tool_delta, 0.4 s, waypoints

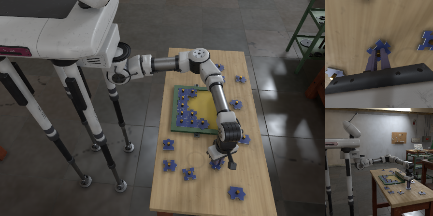R 230 893 425, 0 100 0, -92 0 -39, 11. Base. Camera 916, 0 78 62, 100 0 0

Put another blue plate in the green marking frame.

R457484460500500513489 B500500500
